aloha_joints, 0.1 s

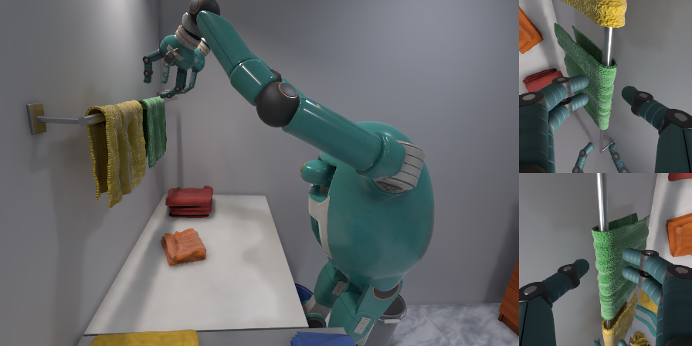R joints 129 58 -79 61 98 -83 -149, 632 -209 1341, 60 10 -79, -80 -1 -60, 37, tips 0 -27 145, 12 27 146, -12 27 146. L joints 117 31 -38 52 -111 92 38, 633 9 1341, 57 -34 -75, 79 0 61, 38, tips 0 27 145, 12 -27 146, -12 -28 146. Torso joints 477. Base. Camera 439 855 1356, -12 -95 -29, -99 10 6
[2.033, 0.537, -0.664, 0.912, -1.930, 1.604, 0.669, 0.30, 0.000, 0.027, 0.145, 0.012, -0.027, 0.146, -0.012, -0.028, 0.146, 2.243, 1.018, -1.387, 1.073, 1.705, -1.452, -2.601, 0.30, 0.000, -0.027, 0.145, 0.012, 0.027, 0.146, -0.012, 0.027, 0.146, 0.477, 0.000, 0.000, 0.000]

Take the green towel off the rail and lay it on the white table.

[2.045, 0.504, -0.677, 0.845, -1.936, 1.581, 0.641, 0.25, 0.000, 0.028, 0.146, 0.012, -0.027, 0.147, -0.012, -0.028, 0.147, 2.224, 0.988, -1.388, 1.026, 1.701, -1.446, -2.626, 0.25, 0.000, -0.028, 0.146, 0.012, 0.028, 0.147, -0.012, 0.027, 0.147, 0.477, 0.000, 0.000, 0.000]
